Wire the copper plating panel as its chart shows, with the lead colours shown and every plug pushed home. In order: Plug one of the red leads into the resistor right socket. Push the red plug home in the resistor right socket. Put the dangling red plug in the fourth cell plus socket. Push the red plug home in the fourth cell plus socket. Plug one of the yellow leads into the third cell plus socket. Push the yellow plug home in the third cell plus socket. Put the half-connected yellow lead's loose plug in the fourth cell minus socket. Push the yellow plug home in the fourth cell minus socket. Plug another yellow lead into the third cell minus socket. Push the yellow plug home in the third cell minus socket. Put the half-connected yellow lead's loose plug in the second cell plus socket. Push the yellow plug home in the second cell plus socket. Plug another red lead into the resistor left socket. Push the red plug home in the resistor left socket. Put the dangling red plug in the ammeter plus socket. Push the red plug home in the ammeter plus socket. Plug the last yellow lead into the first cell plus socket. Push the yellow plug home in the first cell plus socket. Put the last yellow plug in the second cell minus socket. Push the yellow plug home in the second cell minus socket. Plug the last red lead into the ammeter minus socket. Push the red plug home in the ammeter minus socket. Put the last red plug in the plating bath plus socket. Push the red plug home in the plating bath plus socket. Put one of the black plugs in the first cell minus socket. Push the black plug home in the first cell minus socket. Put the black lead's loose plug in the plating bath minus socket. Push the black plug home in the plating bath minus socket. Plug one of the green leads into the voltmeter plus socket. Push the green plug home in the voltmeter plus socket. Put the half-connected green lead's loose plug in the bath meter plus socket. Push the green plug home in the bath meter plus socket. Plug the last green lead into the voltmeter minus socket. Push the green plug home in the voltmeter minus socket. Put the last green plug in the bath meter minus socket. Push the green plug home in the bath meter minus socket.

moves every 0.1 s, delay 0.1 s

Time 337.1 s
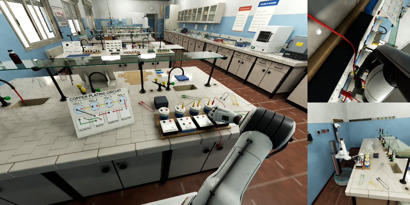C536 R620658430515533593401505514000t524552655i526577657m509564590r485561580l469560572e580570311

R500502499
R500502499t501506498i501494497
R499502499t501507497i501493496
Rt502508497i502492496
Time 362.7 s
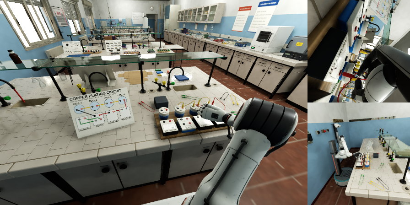C536 R598651426514537592402494518002t523550654i526584656m509562600r486558587l470555580e567558305

R499500499t501505501i500496501m500499505r500499506l500501504
R499500498
R499500498i500495500
Rt500504500i501494500
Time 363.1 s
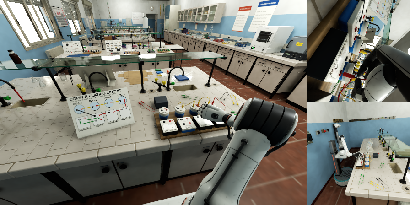C536 R598651426515537592402494518000t525554655i526580657m509561605r486557593l470555584e567558305

R499501499i501494500
R499503499t500504500
R499504499t500504499i501494498
R499505499t501505499
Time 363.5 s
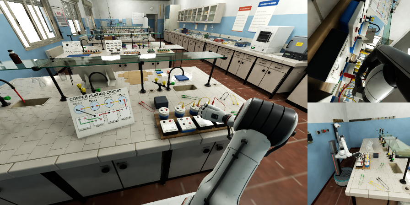C536 R598652426515537592402494518000t524557655i527576658m509561605r486557594l470555584e568558306

R499506499t501501499i500498499
R499507499t502504497i500495497m499500499r500500499l501500499
R499508499t502508496i501492495m500500496r500500496l501500496
R499510499t503510495i502490494m500499495
